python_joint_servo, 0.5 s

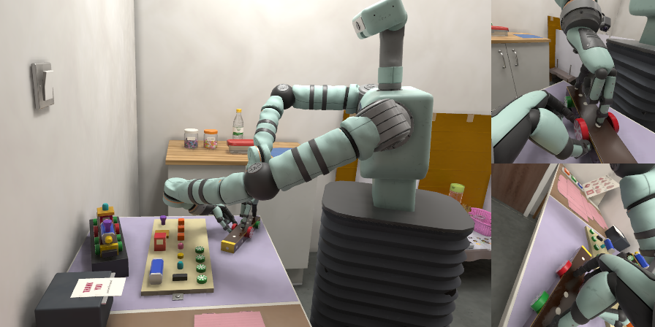R joints 98 20 -111 93 77 -19 29, 391 112 38, 0 0 -100, 12 99 0, 57, tips 13 -10 103, 13 83 106, 6 36 62. L joints 60 26 -52 41 154 -131 -6, 429 148 22, -75 14 -65, 9 99 11, 19, tips 11 -17 105, 12 -59 106, 5 -38 54. Torso joints 260. Base. Camera 145 1145 517, 24 -93 -27, -96 -26 5
right.servo_j([1.706, 0.353, -1.930, 1.620, 1.347, -0.327, 0.500])
right.gripper.move(0.057)
right.move_thumb(0.013, -0.010, 0.103)
right.move_index(0.013, 0.083, 0.106)
right.move_middle(0.006, 0.036, 0.062)
left.servo_j([1.045, 0.446, -0.907, 0.709, 2.685, -2.290, -0.107])
left.gripper.move(0.019)
left.move_thumb(0.011, -0.017, 0.105)
left.move_index(0.012, -0.059, 0.106)
left.move_middle(0.005, -0.038, 0.054)
torso.move(0.260)
base.move(0.000, 0.000, 0.000)

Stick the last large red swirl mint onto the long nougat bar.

right.servo_j([1.713, 0.335, -1.947, 1.602, 1.379, -0.335, 0.488])
right.gripper.move(0.054)
right.move_thumb(0.013, -0.010, 0.104)
right.move_index(0.012, 0.076, 0.107)
right.move_middle(0.006, 0.037, 0.061)
left.servo_j([1.086, 0.420, -0.908, 0.622, 2.713, -2.327, -0.111])
left.gripper.move(0.030)
left.move_thumb(0.012, -0.010, 0.104)
left.move_index(0.012, -0.067, 0.106)
left.move_middle(0.005, -0.037, 0.058)
